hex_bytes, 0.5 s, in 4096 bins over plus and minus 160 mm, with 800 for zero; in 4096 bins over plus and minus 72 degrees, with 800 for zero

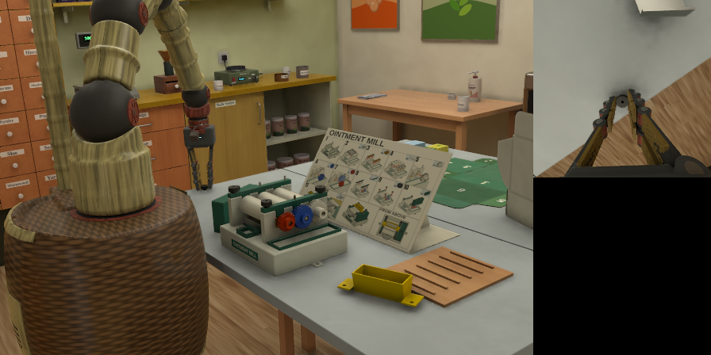R -225 516 1773, 0 100 0, -100 0 3, 21. Base. Camera 1254, -2 28 96, 100 6 0

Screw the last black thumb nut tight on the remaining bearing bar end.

8FC75D6237FF801721EBD800800800
